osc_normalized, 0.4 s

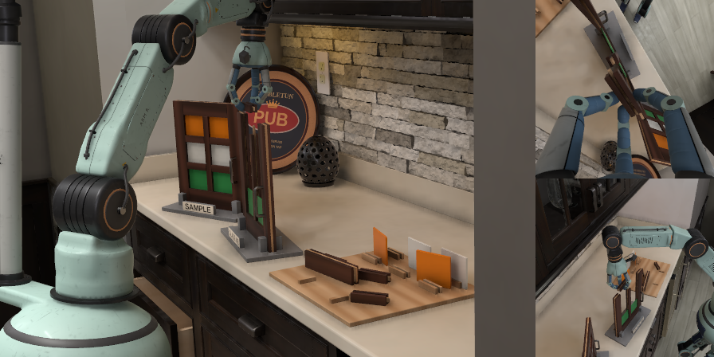R 525 82 326, -10 4 -99, 1 100 4, 18, tips 0 -16 144, 19 11 147, -12 5 144. Base. Camera -1045 -1320 615, 74 64 -22, 65 -76 -5

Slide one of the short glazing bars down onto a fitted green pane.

[-0.016, 0.006, -0.031, 0.001, -0.020, -0.034, 0.95, 0.000, 0.000, 0.000, 0.000, 0.000, 0.000, 0.000, 0.000, 0.000, 0.000, 0.000, 0.000]
